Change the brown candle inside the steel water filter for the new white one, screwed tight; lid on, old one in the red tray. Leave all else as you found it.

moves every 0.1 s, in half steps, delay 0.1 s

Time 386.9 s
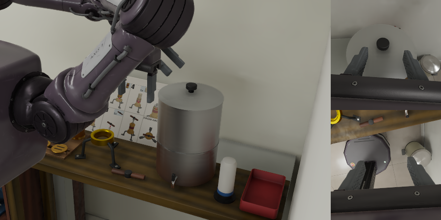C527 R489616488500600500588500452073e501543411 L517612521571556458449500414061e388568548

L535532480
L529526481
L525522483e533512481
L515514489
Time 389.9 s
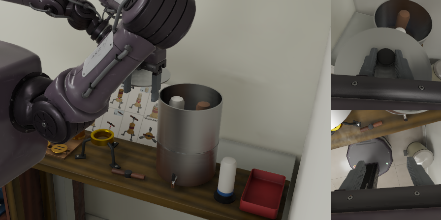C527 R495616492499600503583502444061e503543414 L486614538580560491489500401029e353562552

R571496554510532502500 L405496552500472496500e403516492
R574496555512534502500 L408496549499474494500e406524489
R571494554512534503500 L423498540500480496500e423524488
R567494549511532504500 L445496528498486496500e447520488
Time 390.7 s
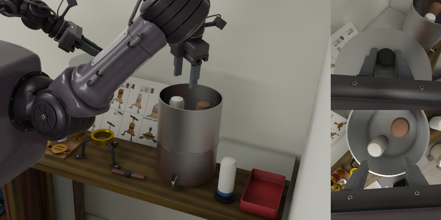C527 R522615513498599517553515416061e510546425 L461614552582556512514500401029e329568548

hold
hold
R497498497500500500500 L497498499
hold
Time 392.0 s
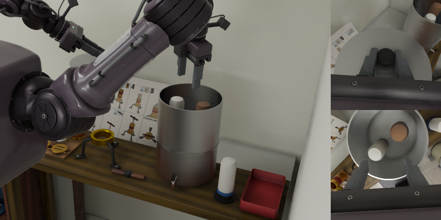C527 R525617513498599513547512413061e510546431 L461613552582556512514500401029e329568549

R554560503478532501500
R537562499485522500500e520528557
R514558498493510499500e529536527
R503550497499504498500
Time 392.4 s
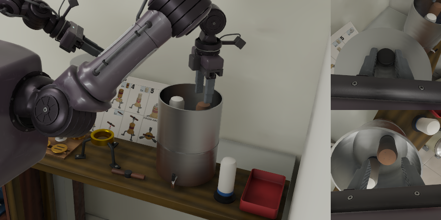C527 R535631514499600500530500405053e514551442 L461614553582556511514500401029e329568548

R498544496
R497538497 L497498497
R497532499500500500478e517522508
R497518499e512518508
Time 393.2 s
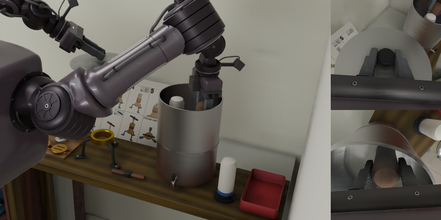C527 R535642514500600500528500404042e518556442 L461614552582556512514500401029e329568548

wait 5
R497494499
hold
hold
R497504499502496499500
R497512499502492499500
R497514499500482500500
R498514496500470500500
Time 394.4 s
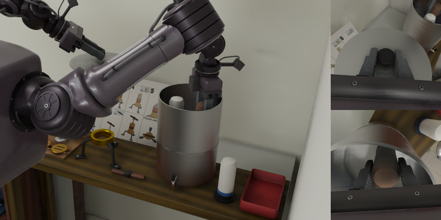C527 R535642514500600500531500405042e518556443 L461613552582556512514500401029e329568549

R498514496500464500500
R498514496500464500500
R498514496500464500500
R498514496500466500500
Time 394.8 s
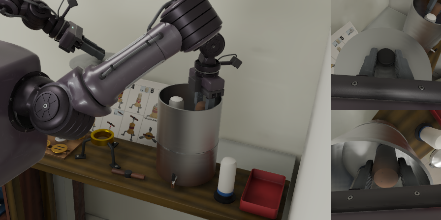C527 R535642514500600500550500413042e517555443 L461614552582556512514500401029e329568549

R498514496500476500500
hold
hold
R498514496500452500500e509512500
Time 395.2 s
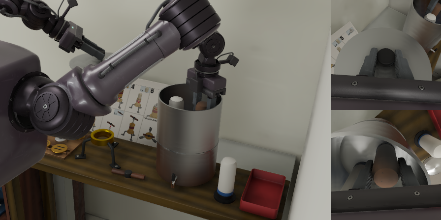C527 R535642514500600500560500420042e516554443 L461614552582556512514500401029e329568549

R498512496500406500500e505506502
R498512496500390500500e497498503
R498512496500392500500e499500503
R498512496500392500500e502502504
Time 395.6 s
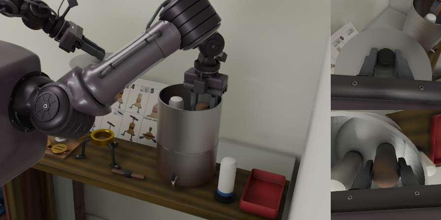C527 R535642514500600500596500473042e516554443 L461614552582556512514500401029e329568549

R498510496500392500500e505506502
R498510494500392500500e503504503
R498510494500392500500e503506503
R498510494498392501500e502504504
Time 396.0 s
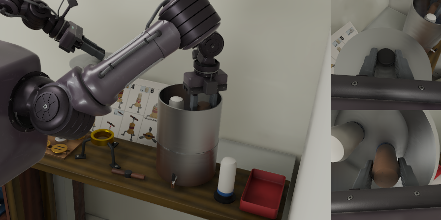C527 R534642514500600500586500551042e516554442 L461614552582556512514500401029e329568549

R498508494498392501500e502504506
R498508494498390501500e500502504
R498508494498390501500e502504506
R499508494498392501500e501502506
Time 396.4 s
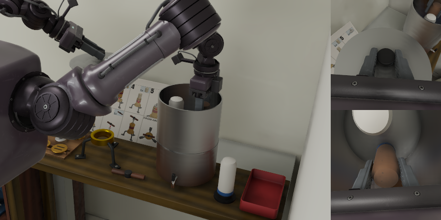C527 R534642514500600501522499598042e516554442 L461614552582556512514500401029e329568548

R499506494498392501500e502502506
R499506494498392501500e501502506
R499506494498392501500e501502506
R499506494497392499500e499500507
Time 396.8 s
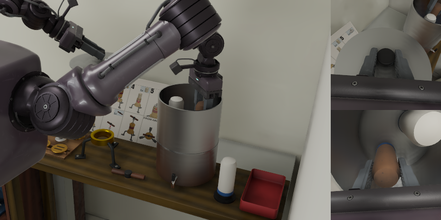C527 R534642514500600501444499583042e516554441 L461614552582556512514500401029e329568549

R499504494497392499500e501502508
R500504496497392499500e500502509
R500504496497392499500e500502509
R500504496499392498500e498500510
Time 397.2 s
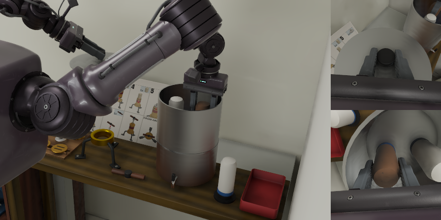C527 R534642514500600501401499517042e516554441 L461614552582556512514500401029e329568548

R500502496499392498500e500500509
R500502496499392498500e500500509
R500502496499392498500e501502508
R500502496499392498500
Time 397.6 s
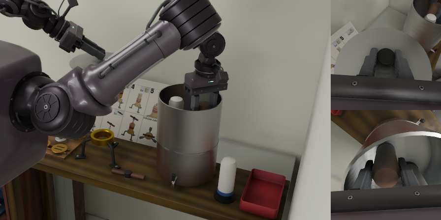C527 R535642514499600500420500440042e516554442 L461614552582556512514500401029e329568548

R501500497499392498500
R499500498499392498500e483484512
R499500498499400498500
R498500496500438500500
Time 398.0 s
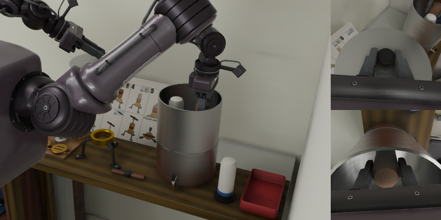C527 R535642514500600500489500401042e513550443 L461614552582556512514500401029e329568548

hold
hold
hold
R500498496500500500510
hold
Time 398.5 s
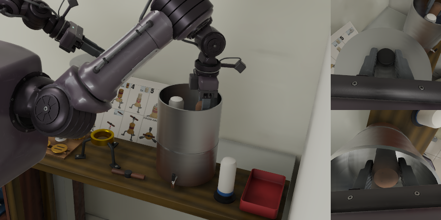C527 R535642514500600500507500400042e512549443 L461614552582556512514500401029e329568548

R498496496499502498500
R498496496499510498500
R498496496502546499500
R499498498502586499500
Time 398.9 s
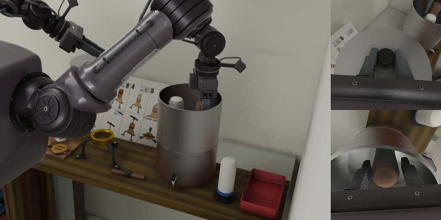C527 R535641514500600500492500400052e513550442 L461613552582556512514500401029e329568548

R499498498500604500500
R497498499500606500500e519524505
R497498499500604500500
R497498499500604500500
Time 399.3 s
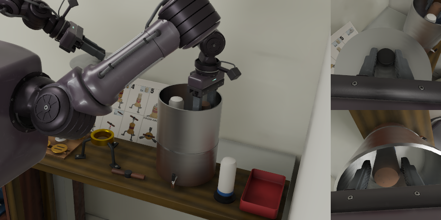C527 R535641514500600500423500436052e516554442 L461614552582556512514500401029e329568548

R497498499500606500500
R497498499500606500500
R497498499499606498500
R498498496499606498500e504506505
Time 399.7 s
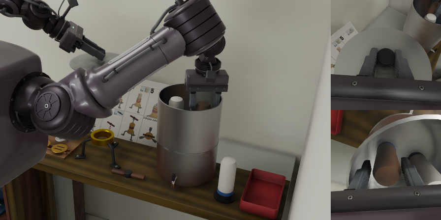C527 R535641514500600500401500511052e519557442 L461614552582556512514500401029e329568548

R497498499502606499500e500498504
R497498499502606499500
R497498497500606500500e501502506
R497498499500606500500e495496509
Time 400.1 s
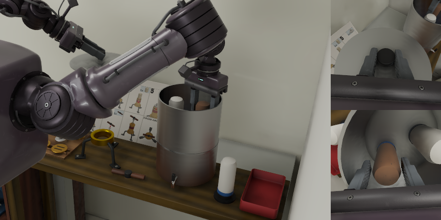C527 R535641514500600500440500580052e519558441 L461614552582556512514500401029e329568549

R497498499500604500500
R497498499500604500500e499498507
R499498498499606498500
R497498499499606498500e499500507
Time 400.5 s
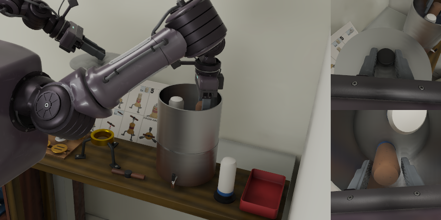C527 R535641514500600500515500599052e519557442 L461613552582556512514500401029e329568549

R497498497500606500500
R497498499500606500500e501502506
R497498499500606500500e496496506
R497498499500606500500
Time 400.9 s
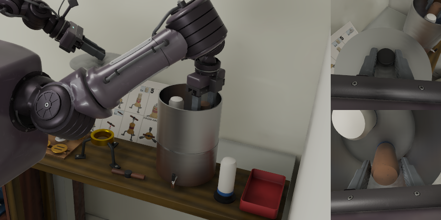C527 R535641514500600500582500557052e519557442 L461614552582556512514500401029e329568549

R497498499500606500500e498498505
R499498498500606500500
R497498497499606498500e498498505
R497498497499606498500
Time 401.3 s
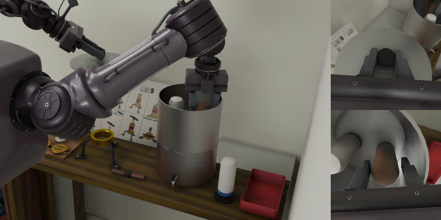C527 R535641514500600500600500491052e519558442 L461614552582556512514500401029e329568549

R497498499502604499500e502506506
R497498499502606499500e498498505
R499498498500606500500
R497498499500598500479
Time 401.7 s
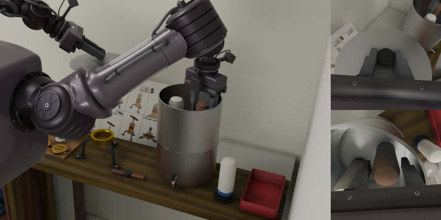C527 R535641514500600500554500416052e519558442 L461613552582556512514500401029e329568548

R497500499500562500500
hold
hold
R497498497502500499500
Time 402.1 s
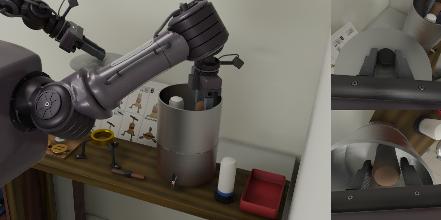C527 R535641514500600500529500404043e520559442 L461614552582556512514500401029e329568549

R497498499
R497498499500494500500
R497498499502456499500
R497498499502416499500
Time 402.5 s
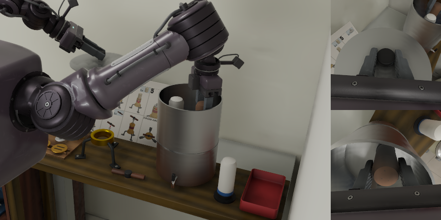C527 R535641514500600500542500409042e520558442 L461614552582556512514500401029e329568548

R497498499500398500500
R497498499500394500500
R497498499500394500500
R497498497500394500500
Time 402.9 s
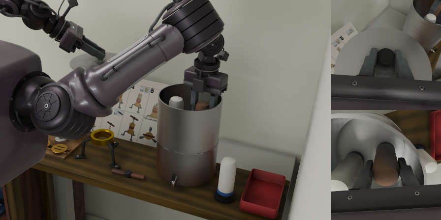C527 R535641514501600500594499466042e517554442 L461614552582556512514500401029e329568549

R498498496500394500500e491490508
R498498496500394500500e495496509
R498498496498394501500e500500509
R499498498498394501500e500502509
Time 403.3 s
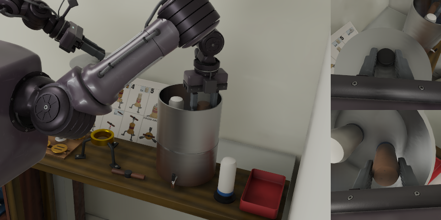C527 R535641514501600500590499544042e516553442 L461614552582556512514500401029e329568548

R499498498498394501500e502504510
R499498498498394501500
R499498498498394501500e498500512
R499498498498394501500
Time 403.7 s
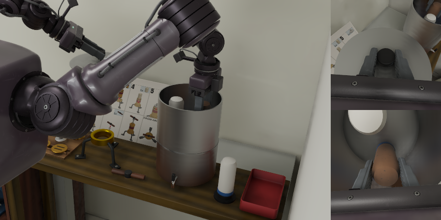C527 R534641514500600501530499595042e516553442 L461614552582556512514500401029e329568549

R499498498498394501500e500504511
R499498498497394499500
R499500498497394499500e500502511
R499500498497394499500
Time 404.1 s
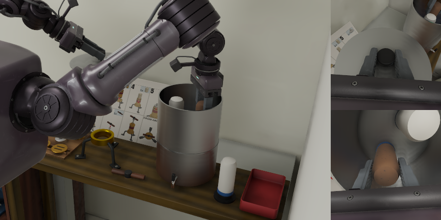C527 R535641514500600501452499588042e516553442 L461613552582556512514500401029e329568548

R499500498497394499500e500502511
R499500498499394498500
R499500498499394498500e500500509
R497500499499394498500e498500510
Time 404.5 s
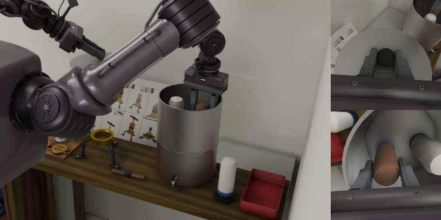C527 R535641514499600500404499527042e516553442 L461614552582556512514500401029e329568549

R497500499499394498500e500502509
R497500499499392498500e498498510
R497500499499394498500e500502509
R497500499499394498500
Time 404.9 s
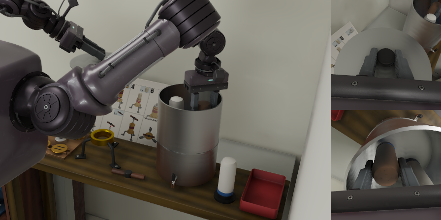C527 R535641514499600500414499449042e516553442 L461614552582556512514500401029e329568549

R497500499499394498500e501500506
R497500499499394498500
R497500499502394499500e491490508
R497500499502400499500
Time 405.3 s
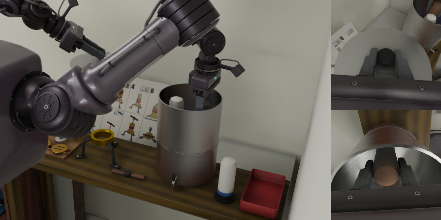C527 R535641514500600500477500403042e514551443 L461614552582556512514500401029e329568549

R497500499502438499500
R497500499502478499500
hold
hold
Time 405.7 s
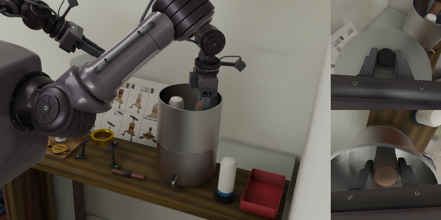C527 R535641514500600500505500400042e513550443 L461614552582556512514500401029e329568549

R497500499502502499510
R497498499
R497496499
R497494499502510499500
R497494499502546499500
R497496497500586500500e518520501
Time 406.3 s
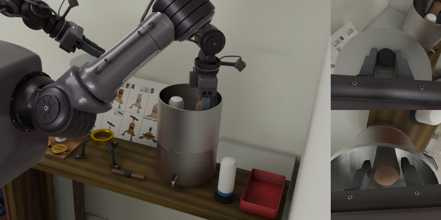C527 R535640514500600500489500401052e513550443 L461614552582556512514500401029e329568548

R497498497500602500500
R499500498500604500500
R500500500501606497500
R497498499499606498500e515522504
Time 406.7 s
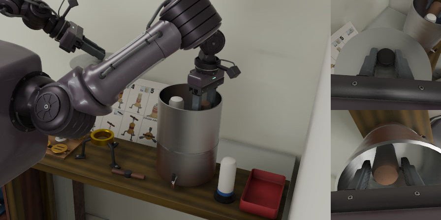C527 R535640514500600500422500438052e517554442 L461614552582556512514500401029e329568548

R497498497500606500500
R499498498502606499500e502504506
R499500498500606500500
R497498497500606500500e497498508
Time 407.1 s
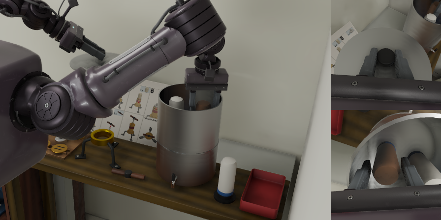C527 R535640514500600500401500513052e518557442 L461614552582556512514500401029e329568549

R497500497500606500500
R497498499501606497500e499500507
R499498498499606498500
R497496499500606500500e501502506
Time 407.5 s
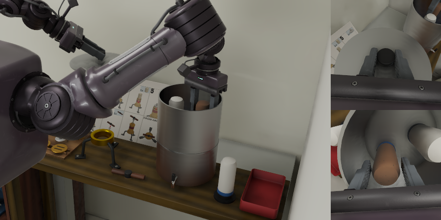C527 R535640514500600500441501581052e519557442 L461614552582556512514500401029e329568548

R497500499502606499500e498496505
R497498499502606499500
R497498497500606500500e497498508
R498500496500606500500
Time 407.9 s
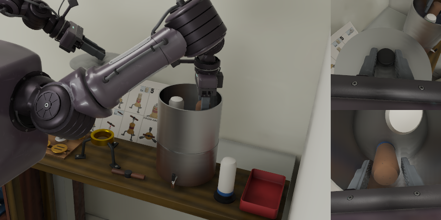C527 R535641514500600500518500598052e518557441 L461614552582556512514500401029e329568549

R497498499500604500500e500500509
R497498499500606500500
R497498499500606500500e500502509
R499500498500606500500e497498508
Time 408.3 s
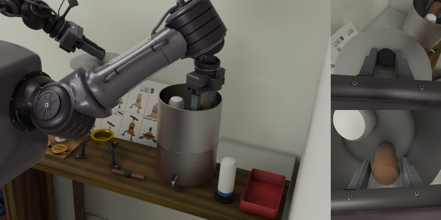C527 R535641514500600500583500556052e519557441 L461614552582556512514500401029e329568549

R499498498500604500500
R497496499500606500500e499498507
R497498497500606500500
R497498497499606498500e497498508
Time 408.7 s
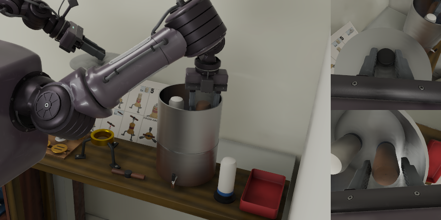C527 R535640514500600500598500479052e519557441 L461614552582556512514500401029e329568549

R499500498500606500500
R497498499502604499500
R497500499500606500500
R499500498500598500479
